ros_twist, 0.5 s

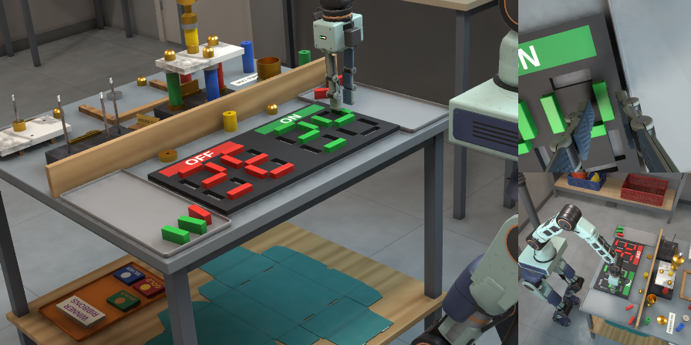R 509 -17 57, 0 -1 -100, 0 -100 1, 30. Base. Camera -705 1305 750, 68 -59 -43, -68 -72 -8

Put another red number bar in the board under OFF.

twist: {linear: {x: 0.089, y: -0.055, z: 0.034}, angular: {x: 0.01, y: 0.00, z: 0.61}}
gripper: {position: 0.030}
cmd_vel: {linear: {x: 0.000, y: 0.000}, angular: {z: 0.000}}
